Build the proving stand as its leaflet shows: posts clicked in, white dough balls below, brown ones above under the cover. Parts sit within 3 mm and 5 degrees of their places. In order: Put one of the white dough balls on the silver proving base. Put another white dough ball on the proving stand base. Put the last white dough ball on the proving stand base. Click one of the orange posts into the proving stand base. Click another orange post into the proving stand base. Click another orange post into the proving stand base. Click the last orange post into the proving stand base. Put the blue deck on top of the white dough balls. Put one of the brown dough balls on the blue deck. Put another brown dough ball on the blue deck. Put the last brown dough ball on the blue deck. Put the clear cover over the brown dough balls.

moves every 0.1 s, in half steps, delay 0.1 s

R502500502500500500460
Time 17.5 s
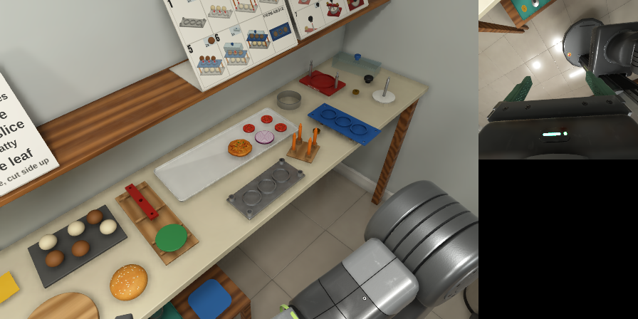C544 R459658273500600500595500532110e545582301

R497502508500500500460
R491506519502498500460
R482512535502498502460
R473518550504498502478
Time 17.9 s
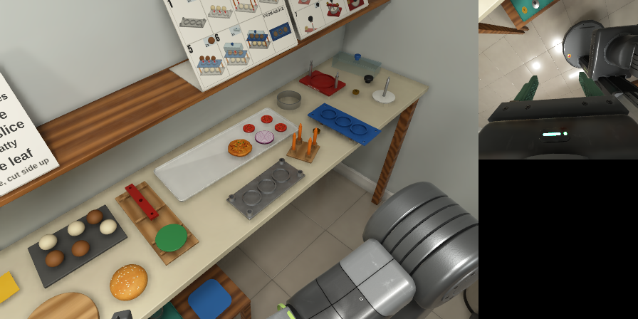C544 R456660279499600501594500533060e544582300

R465524568506496502500
R459530579508496503500
R454532587510496503500
R452532591510494505500
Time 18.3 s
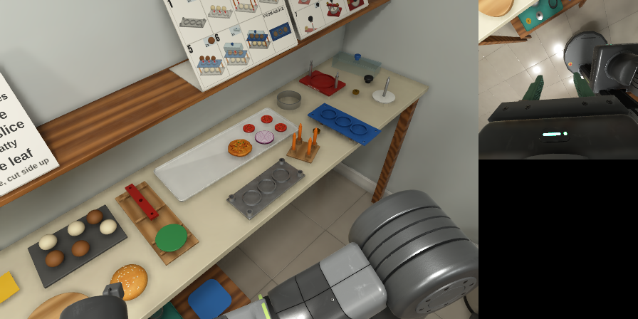C544 R446667297498600507593500536061e537582297

R452532591508494505500
R454532591510494505500
R452534591510494505500
R452534591510496505500
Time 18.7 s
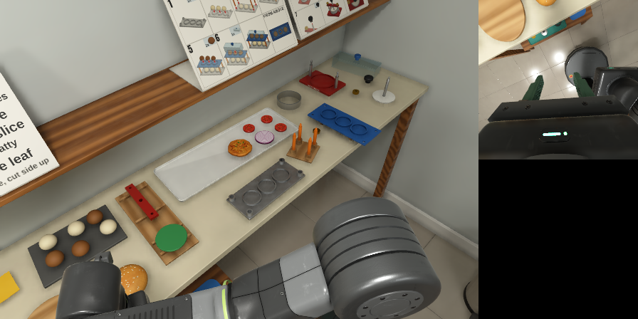C544 R435675317495599512592500540061e525583296

R452532591510496505500
R452532591510494505500
R452532591510494505500
R452532591510494505500
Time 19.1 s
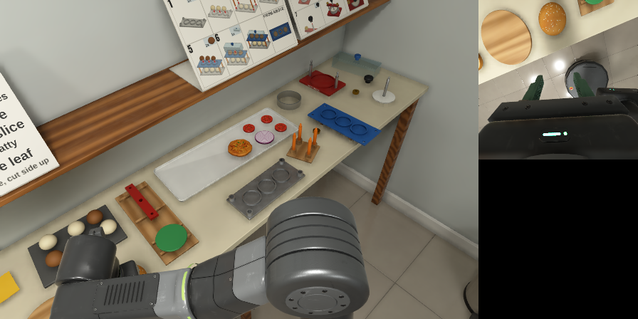C544 R426681334492598518590500543061e511585300

R452532589508496505500
R452532589508496505500
R452534589510494507500
R452534589510494507500
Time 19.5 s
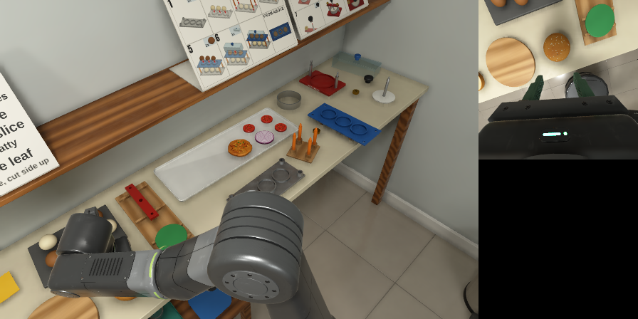C544 R415689354488597523588500547061e497590307

R452532589510496505500
R452532589510496505500
R450534587508494507500
R452534587508494507500
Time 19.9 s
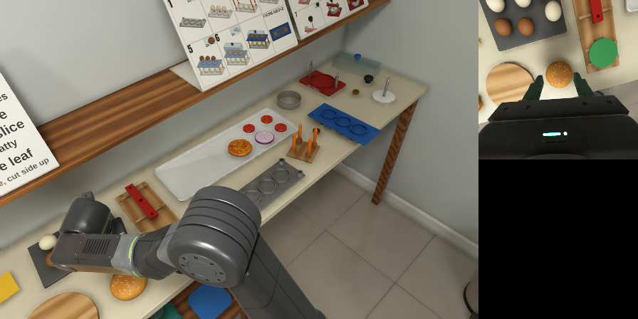C544 R404697374484595528586500550061e484598316

R452534587508496505500
R452536587508496505500
R452538583508494507500
R455540579508494507500
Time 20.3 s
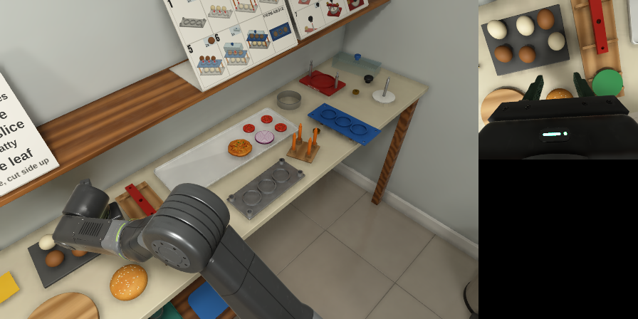C544 R393705393480593532584500553061e472609327

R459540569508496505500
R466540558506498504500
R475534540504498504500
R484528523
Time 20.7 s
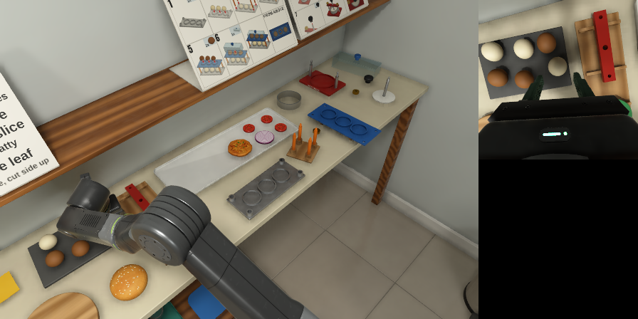C544 R386715407477591534583500555061e464620335

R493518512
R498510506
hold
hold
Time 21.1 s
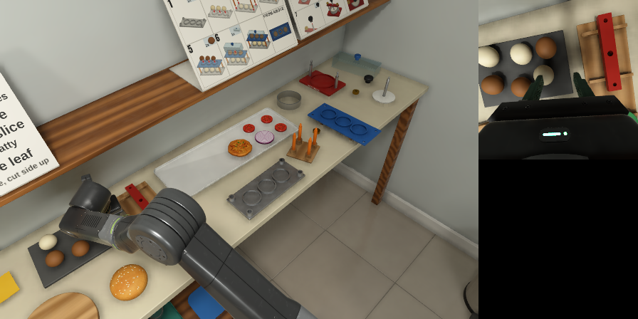C544 R384718409476591535583500556061e463623336

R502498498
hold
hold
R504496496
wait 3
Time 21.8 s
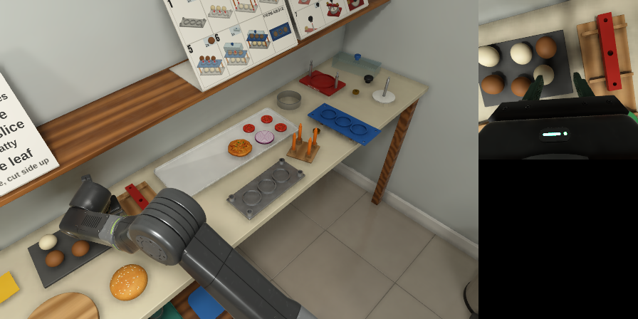C544 R385717408476591535583500556061e463622336

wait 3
R498498496502496500500
R494498494502492500500
R489498487500486500500
R485498485500480500500
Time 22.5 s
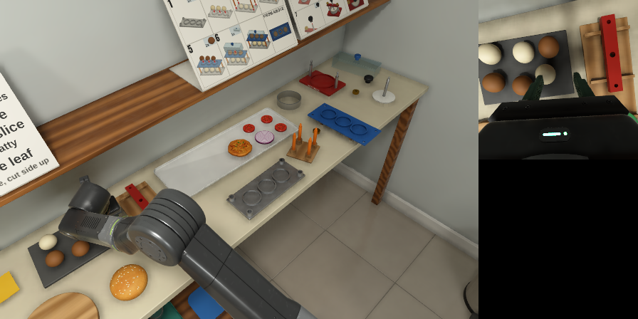C544 R383718407474591534580500561061e462622336

R483498483500478500500
R483498483500478500500
R487496487500482500500
R491496489500486500500
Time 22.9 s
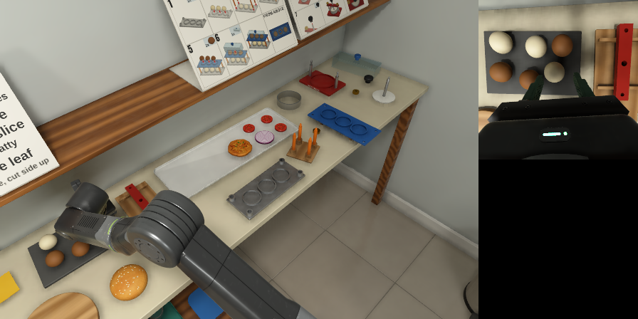C544 R379717404469591529568499573061e462623335

hold
R500498496500496502500
hold
R502498498500500500500
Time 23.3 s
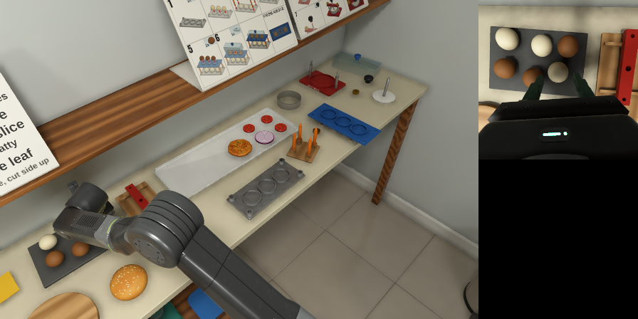C544 R378717403468590528566500575061e462623335

hold
hold
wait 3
R498512504
R491528507
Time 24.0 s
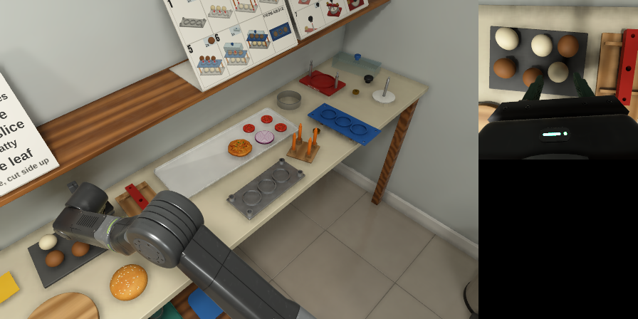C544 R378719403468591528566500575061e461624336

R489534511
R489530511
R493526508
R496520506
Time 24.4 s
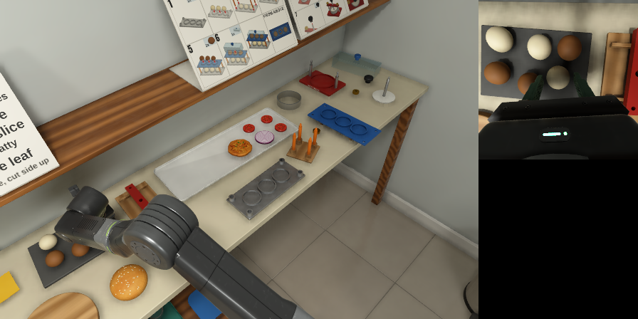C544 R375726406468591528566500575061e458630338

R498510502
hold
hold
R502496500500500500477
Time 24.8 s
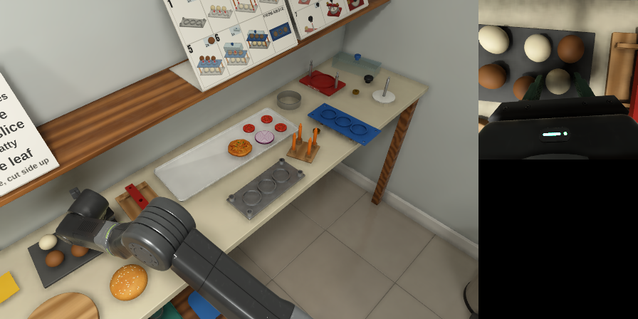C544 R374728406468591528566500575061e457631338

R502498500
hold
hold
hold
